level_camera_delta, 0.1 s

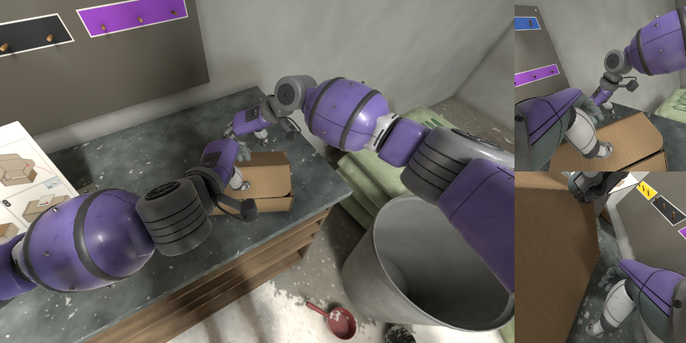R -24 483 446, 1 97 26, -100 0 3, 65, tips 15 7 125, 21 87 125, 4 87 125, -13 88 122. L -26 388 282, 32 88 34, 5 34 -94, 43, tips 15 -18 124, 21 -76 126, 4 -76 126, -13 -77 122. Base. Head -2 54. Camera 558, 0 81 58, 100 0 0

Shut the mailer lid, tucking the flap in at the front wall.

R500500500500500500501t500500500i500500500m500500500r500500500 L500501500500500500501t500501500i500500500m500501500r500500500 B500500500
